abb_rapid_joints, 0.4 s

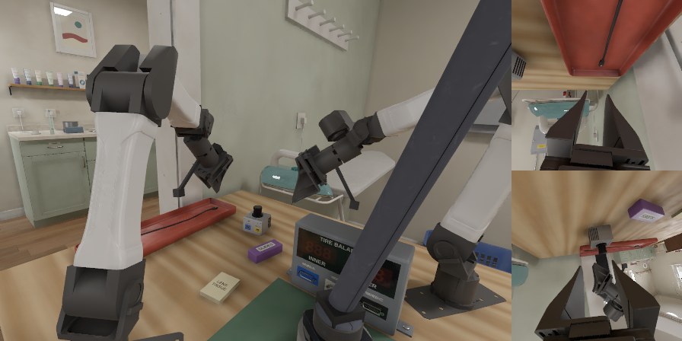R joints 25 -13 131 15 62 -22, 349 -96 114, 40 69 -60, -86 51 3, 50. L joints 20 21 94 24 75 -32, 518 116 91, 51 -45 -73, 79 59 18, 32. Camera -231 186 342, 93 -26 -25, -26 -97 4
T_ROB_R: MoveAbsJ [24.5,-13.2,130.7,15.3,62.1,-21.6], vmax, fine, tool0;
T_ROB_R: g_MoveTo 50.1;
T_ROB_L: MoveAbsJ [19.5,21.1,94.1,24.3,75.4,-32.2], vmax, fine, tool0;
T_ROB_L: g_MoveTo 32.5;

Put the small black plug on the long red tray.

T_ROB_L: MoveAbsJ [19.5,15.8,94.1,29.5,75.4,-32.2], vmax, fine, tool0;
